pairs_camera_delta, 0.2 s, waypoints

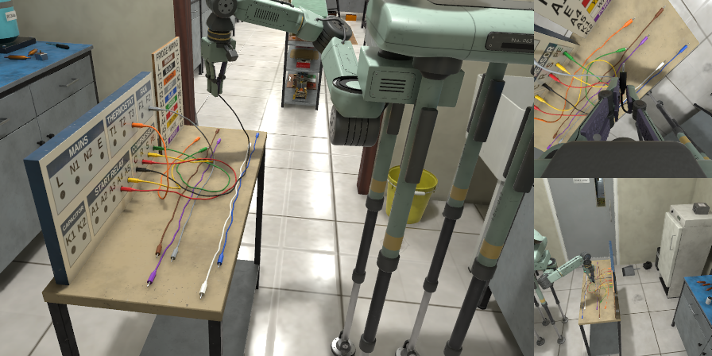R -152 -267 1256, -13 80 58, 80 -26 54, 10. Base. Camera 1410, 4 -87 -49

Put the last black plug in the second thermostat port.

position x=-20 y=+29 z=-53 rotation rx=+0.0 ry=-8.5 rz=-4.7 grip=-10 | base forward=+0 left=+0 turn_left=+0.0
